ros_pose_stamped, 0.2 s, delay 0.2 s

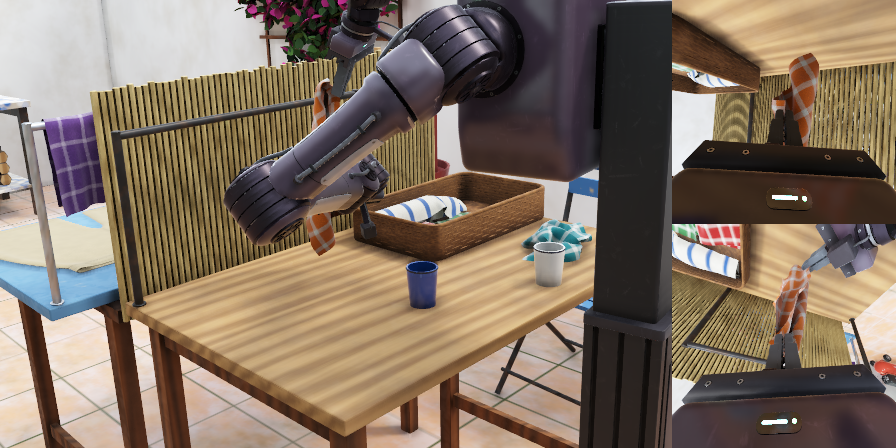R 526 -95 393, 46 -6 -89, -20 97 -17, 2. L 509 -66 170, 72 -52 -46, 59 80 1, 2. Camera -448 1068 583, 62 -72 -29, -77 -64 -5
right_pose: {position: {x: 0.5256, y: -0.0955, z: 0.3931}, orientation: {x: -0.117, y: 0.964, z: -0.060, w: 0.231}}
right_gripper: {position: 0.0021}
left_pose: {position: {x: 0.5090, y: -0.0662, z: 0.1696}, orientation: {x: 0.270, y: 0.811, z: -0.157, w: 0.494}}
left_gripper: {position: 0.0018}

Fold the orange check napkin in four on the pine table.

right_pose: {position: {x: 0.5261, y: -0.0970, z: 0.3910}, orientation: {x: -0.113, y: 0.966, z: -0.058, w: 0.225}}
right_gripper: {position: 0.0034}
left_pose: {position: {x: 0.5083, y: -0.0564, z: 0.1732}, orientation: {x: 0.301, y: 0.806, z: -0.173, w: 0.480}}
left_gripper: {position: 0.0000}
